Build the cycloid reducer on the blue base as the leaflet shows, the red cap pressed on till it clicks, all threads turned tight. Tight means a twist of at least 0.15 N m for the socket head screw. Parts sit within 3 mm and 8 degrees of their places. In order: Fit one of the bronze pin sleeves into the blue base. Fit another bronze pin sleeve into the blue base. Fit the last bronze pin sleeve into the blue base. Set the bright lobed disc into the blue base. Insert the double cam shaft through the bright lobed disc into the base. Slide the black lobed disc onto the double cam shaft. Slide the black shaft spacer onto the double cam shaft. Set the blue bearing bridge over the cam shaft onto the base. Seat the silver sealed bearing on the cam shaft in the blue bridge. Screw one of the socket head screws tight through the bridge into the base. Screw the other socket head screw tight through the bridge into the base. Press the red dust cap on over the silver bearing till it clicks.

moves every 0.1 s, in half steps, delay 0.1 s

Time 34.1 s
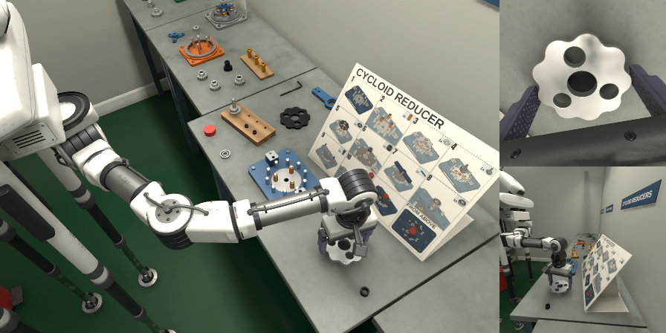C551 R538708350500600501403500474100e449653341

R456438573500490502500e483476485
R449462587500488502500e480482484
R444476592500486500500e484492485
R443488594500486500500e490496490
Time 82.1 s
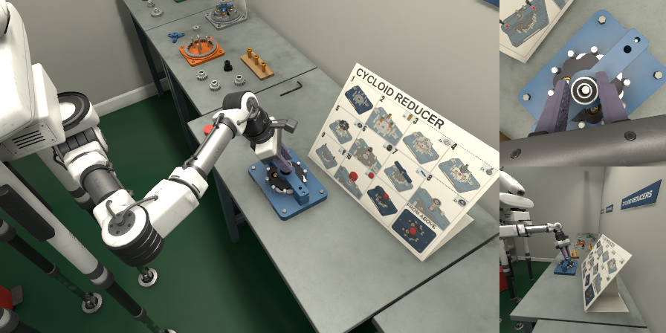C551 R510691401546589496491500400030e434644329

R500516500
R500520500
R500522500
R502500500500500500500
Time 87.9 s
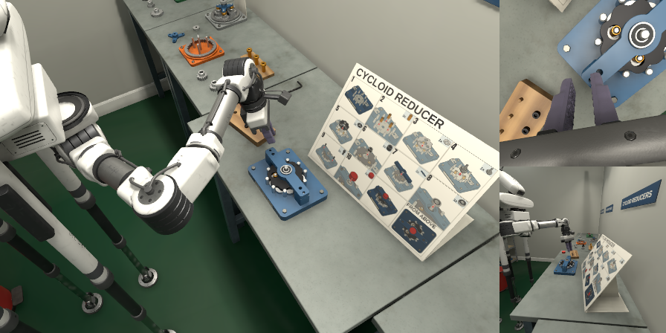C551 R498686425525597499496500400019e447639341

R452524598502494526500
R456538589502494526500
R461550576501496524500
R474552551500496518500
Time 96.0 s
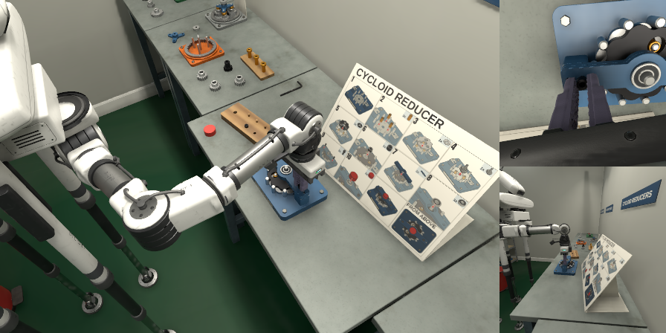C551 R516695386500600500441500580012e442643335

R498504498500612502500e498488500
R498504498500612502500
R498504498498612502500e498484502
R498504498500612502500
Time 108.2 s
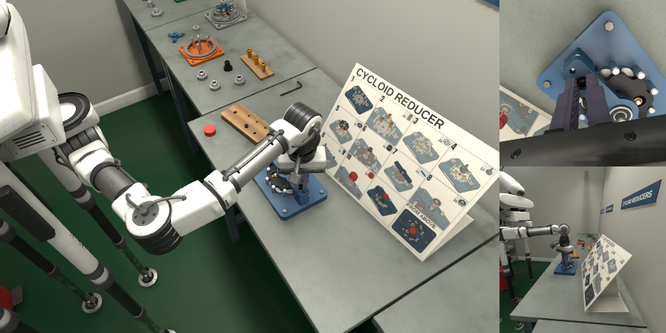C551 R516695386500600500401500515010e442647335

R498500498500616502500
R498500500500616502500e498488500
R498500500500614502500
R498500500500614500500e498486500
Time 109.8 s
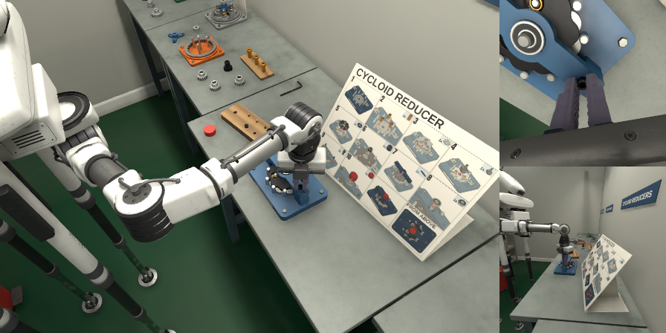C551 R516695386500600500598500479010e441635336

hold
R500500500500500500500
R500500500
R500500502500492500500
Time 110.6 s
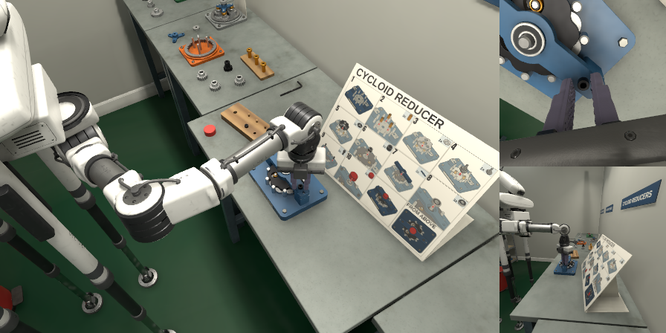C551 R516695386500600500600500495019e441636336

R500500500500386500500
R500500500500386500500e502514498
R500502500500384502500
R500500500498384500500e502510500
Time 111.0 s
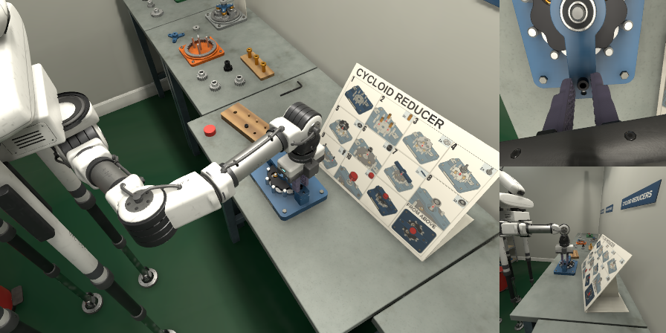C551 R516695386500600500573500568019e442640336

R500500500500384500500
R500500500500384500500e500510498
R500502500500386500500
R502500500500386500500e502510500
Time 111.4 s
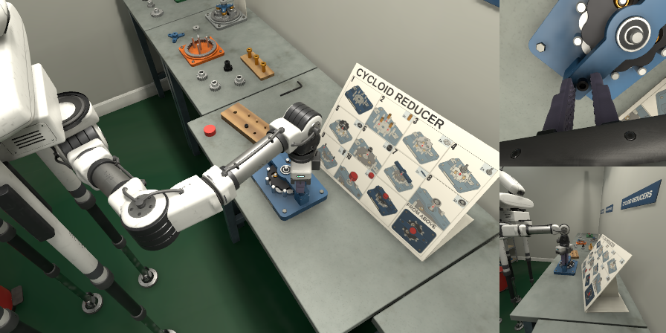C551 R516695386500600500501500600019e442643335

R500500500500384500500
R500500500500384500500e502510500
R500500500500386500500
R500498500500386500500e500504500
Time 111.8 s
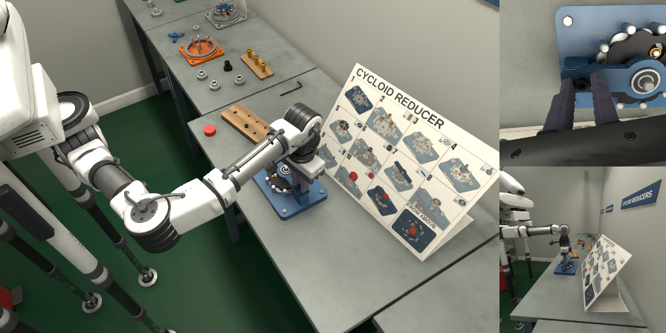C551 R516695386500600500429500570019e442645335

R500500500500384500500
R500500500500384500500e500504500
R500500500500384500500
R500500500500386500500e500504500
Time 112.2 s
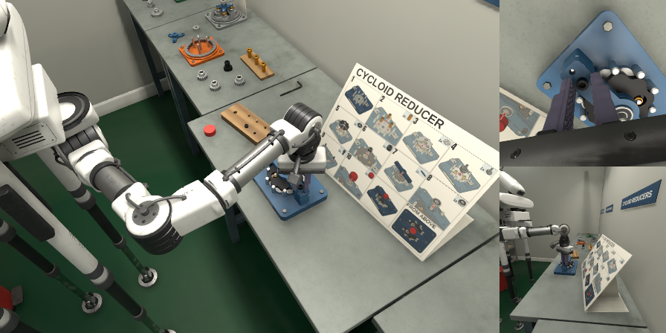C551 R516695386499600500400499497019e443647335

R500502500500386500500
R500500500500386498500e500508498
R500500500500384500500
R500500500500384500481e502504502
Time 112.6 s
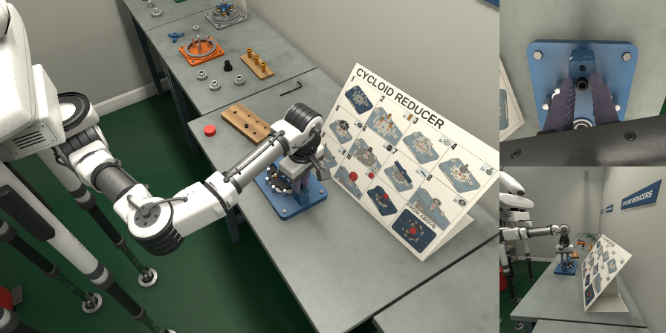C551 R516695386499600500433500426019e443649335

R500502500500384500500
R500500500500392500500e498502498
R500498500500430500500
R500498500500472500500
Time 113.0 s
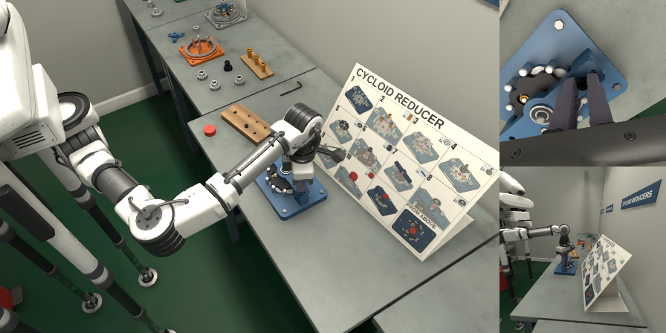C551 R516695386499600500505500400012e443650335

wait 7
R500496500
hold
hold
R500496500500544500500
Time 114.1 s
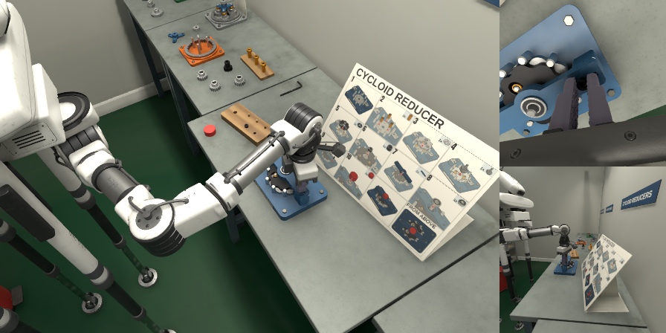C551 R516695386499600500518500402012e443650335

R500496500500588500500e495494497
R500496500500612500500
R500496500500614500500e495490497
R500496500500616500500
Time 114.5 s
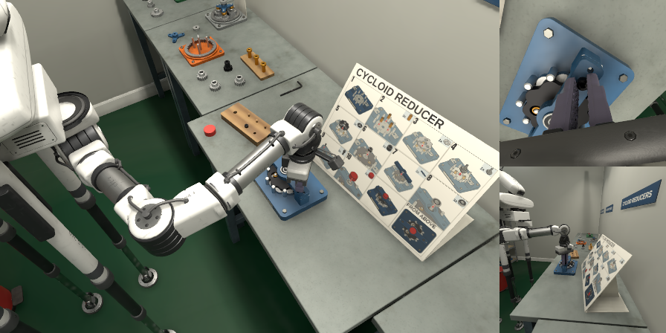C551 R516695386499600500460500408012e443649335

R500496500500616500500e498486500
R500496500500616500500
R500496500500614500500
R500496500500614500500e498490498
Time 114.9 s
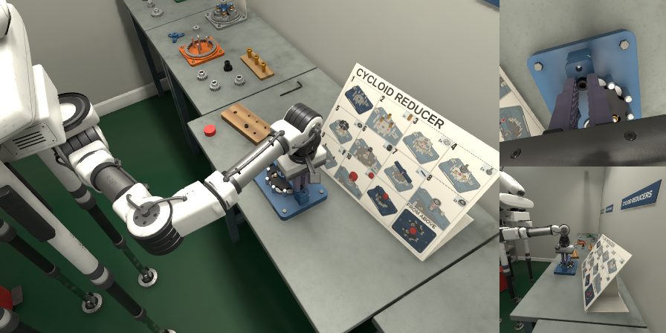C551 R516695386500600500406500465012e443648335

R500496500500616500500
R500496498500616500500e498482500
R500496500500616500500
R498496500500614500500
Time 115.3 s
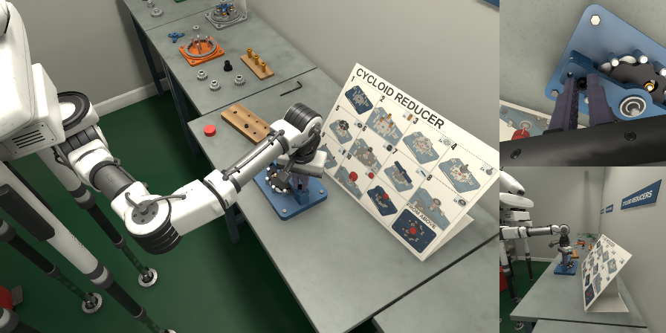C551 R516695386500600500410500543012e442646335

R498496500500614500500e500488502
R498496498500614500500
R498496498500616500500e498484500
R498496500500616502500
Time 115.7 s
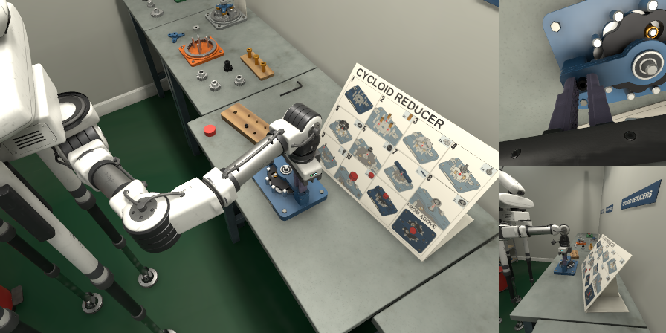C551 R516695386500600500469500595012e442644335

R498496500500616502500e501482504
R498496500500614502500
R498496500500614500500e498482502
R498496500500616500500
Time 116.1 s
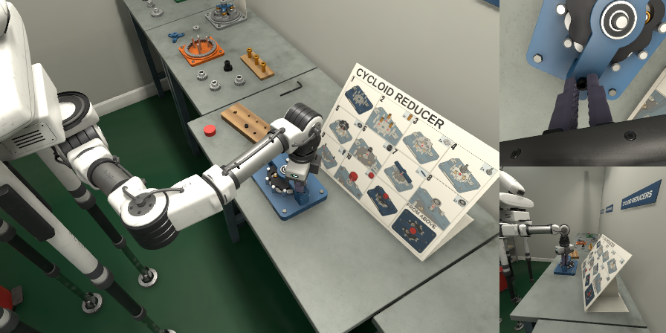C551 R516696386500600500547500588012e442642335

R498496500500616500500e499478504
R498496500500614500500
R498496500500614500500e497480503
R498496500500616500500
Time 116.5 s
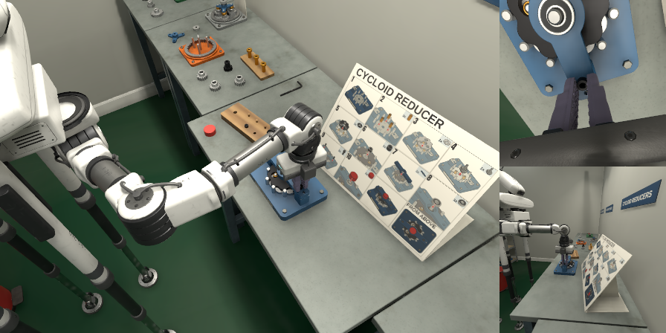C551 R516696386500600500596501528012e442638336

R498496500500608500510e499480504
R498496500500570500507
R498496500500530500500
hold
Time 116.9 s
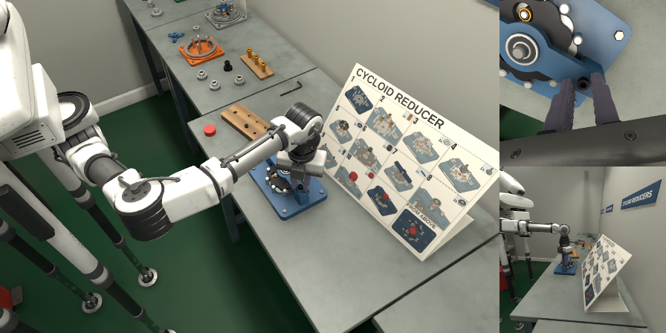C551 R516695386499600500595500467022e441635336

R502502500500492500500
R502502500500454500500
R500500500500414500500e502512498
R500500500500390500500
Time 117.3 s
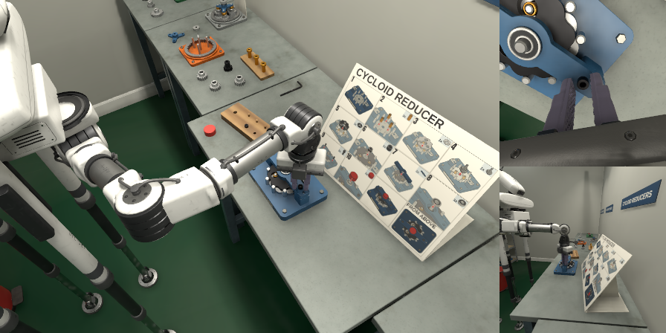C551 R516695386500600500599500486019e441636336

R500500500500386500500e502514498
R500502500500384500500
R500500500500384500500e502516498
R500500500500384500500
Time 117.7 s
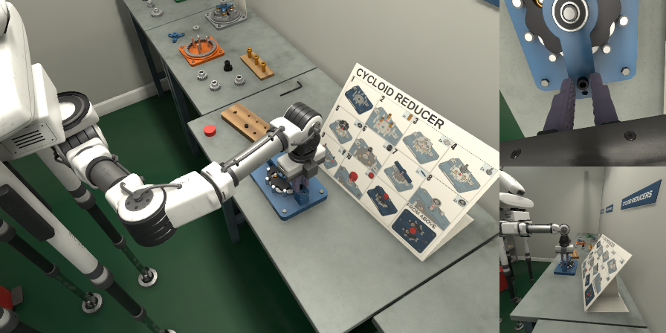C551 R516695386500600500579500561019e442639336

R500498500500386500500e502510500
R500500500500386500500
R500500500498384500500e502510500
R500502500498384500500
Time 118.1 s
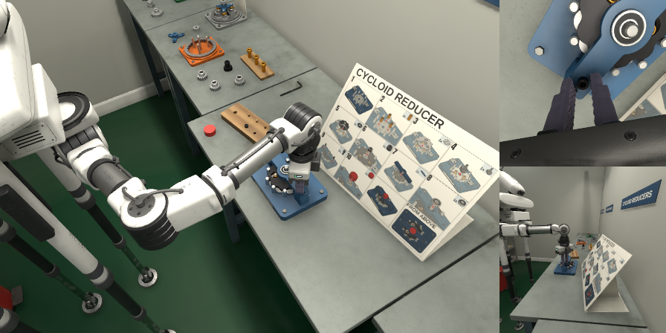C551 R516695386500600500511500599019e442642335

R500500500500384500500e502510500
R500500500500386500500
R500500500500386500500e500504500
R500500500500384500500
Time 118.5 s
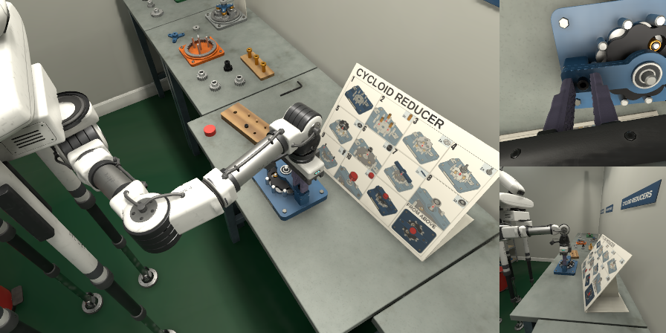C551 R516695386500600500436500577019e442645335

R500500500500384500500
R500500500500386500500e502510500
R500500500500386500500
R500500500500384500500e500502500
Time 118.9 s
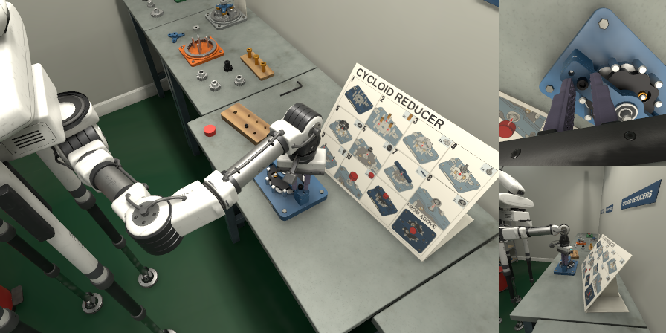C551 R516695386500600500400500507019e442647335

R500502500500384500500
R500500500500386500500e500504500
R500498500500386500500
R500498500500384498500e500502500
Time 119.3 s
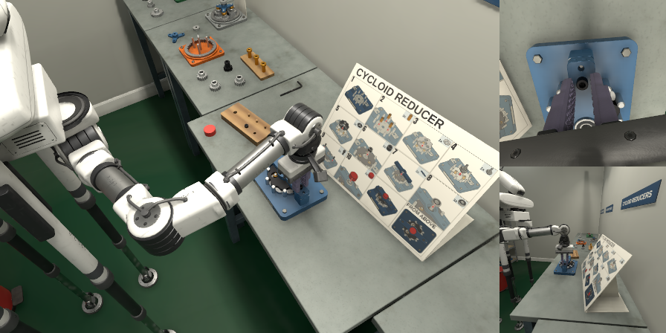C551 R516695386499600500426500433019e443648335

R500500500500384498500
R500500500500384500500
R500500500500392500500e505506503
R500502500500430500500
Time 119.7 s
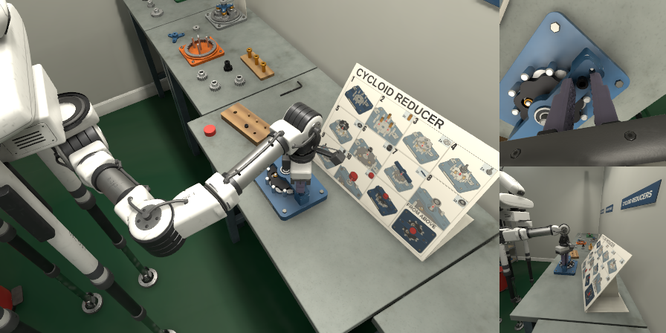C551 R516695386499600500497500400019e443650335

R500500500500472500500
hold
hold
hold
hold
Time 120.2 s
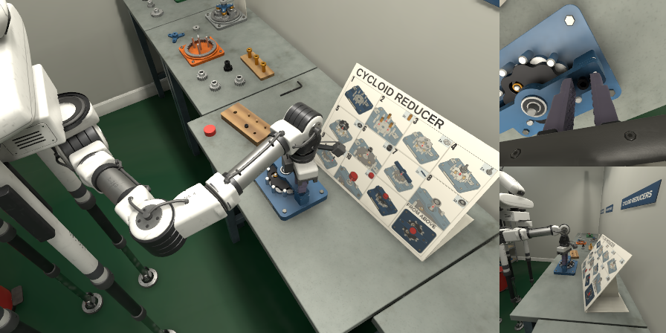C551 R516695386499600500518500402019e443650335

hold
R500502500
hold
hold
hold
R500500500500500500481
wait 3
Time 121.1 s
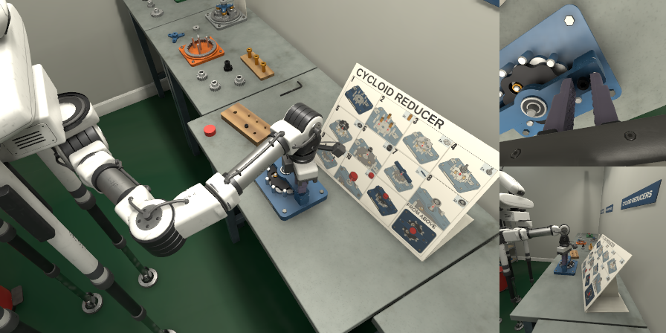C551 R516695386499600500518500402019e443650335

hold
hold
R500500500500506500500
R500500500500544500500
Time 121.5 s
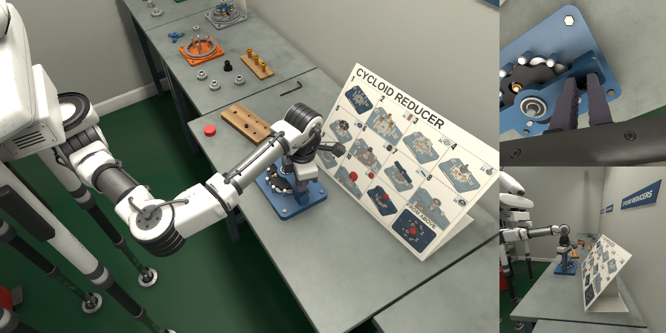C551 R516695386499600500518500402012e443650335

R500500500500588500500e498492498
R500500500500612500500
R500500500500616500500e495490497
R500500500500618500500
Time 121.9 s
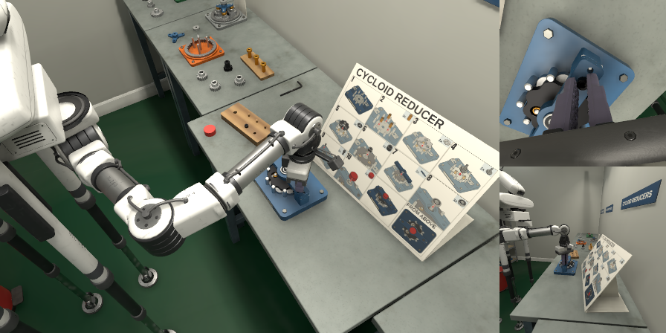C551 R516695386500600500460500409012e443649335

R500500500500618500500e498494498
R500500500500618500500
R500500500500618500500e498486500
R500500500500618500500
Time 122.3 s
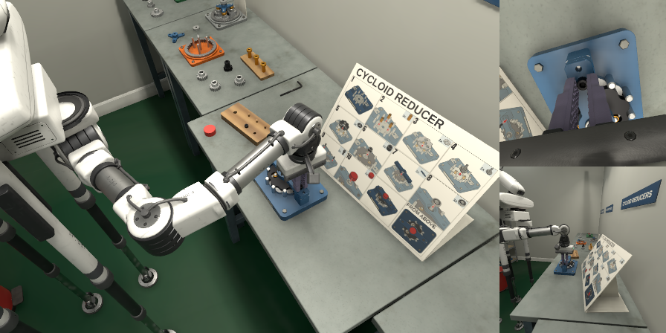C551 R516695386500600500405500468012e443648335

R500500500500616500500
R500500500500616500500e498492498
R498500500500618500500
R498500498500618500500e498484500
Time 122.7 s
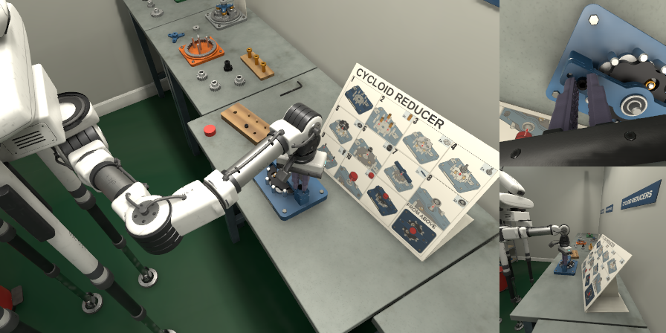C551 R516695386500600500412500547012e442647335

R498500498500618500500
R498500498500618502500e498488500
R498500500500618502500
R498500500500616502500e498482502
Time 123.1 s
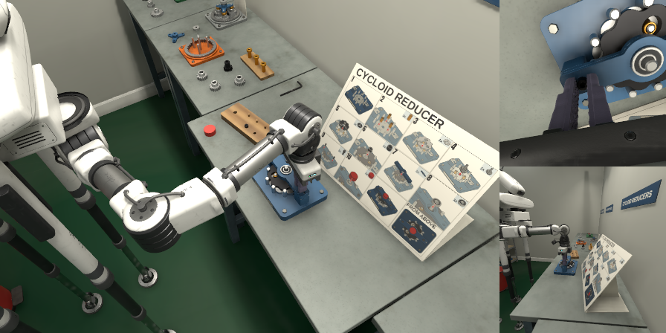C551 R516695386500600500475500597012e442644335

R498500500500612500500
R498500500500592500500
R498500500500568500500
R498500500500552502500
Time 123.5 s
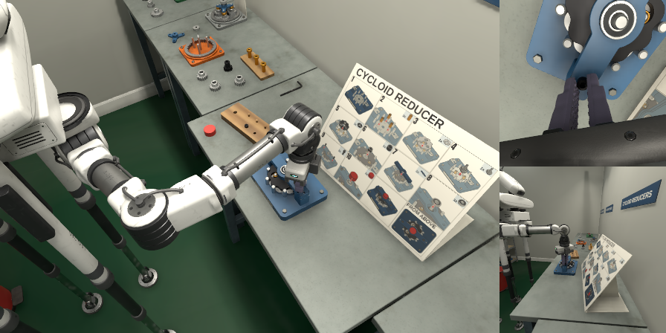C551 R516696386500600500544500590011e442642335

R498500500500550502500e500490502
R498500500500550500500
R498500500500550500500
R498500500500548500500
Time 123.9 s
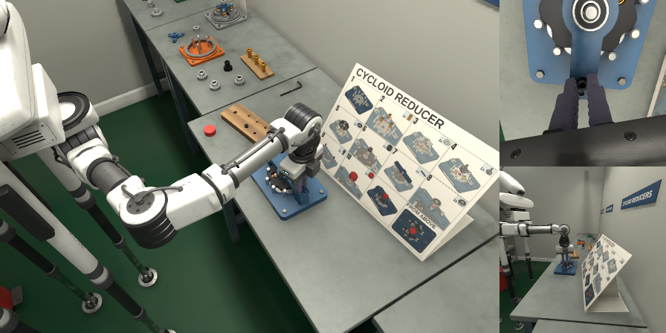C551 R516696386500600500572500569011e442641336

R500500498500548502500e500492502
R500500498500548502500
R500500498500550500500
R500500498498550500500
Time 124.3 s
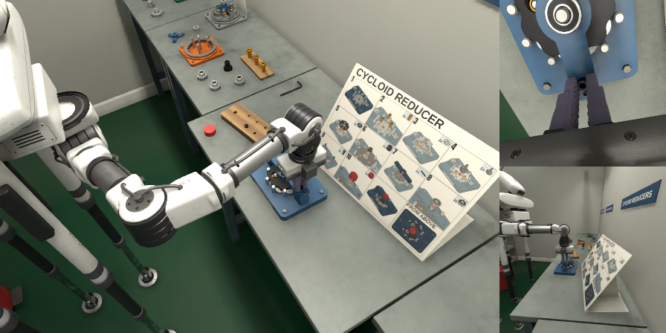C551 R516696386499600500591500541010e442640336

R500500498498550500500e498488502
R500500498500550500500
R500500498500548500500
R498500498500538500500
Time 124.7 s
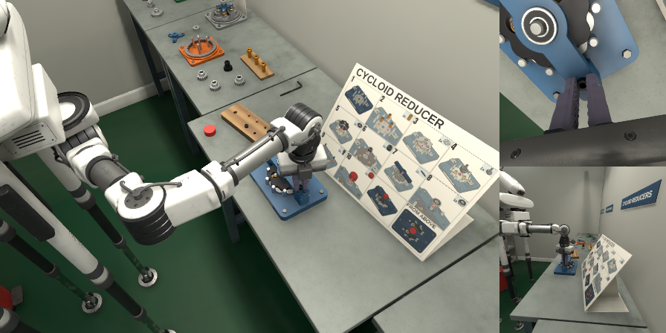C551 R516696386500600500600500508010e441638336

R500500500500486500500
hold
hold
hold
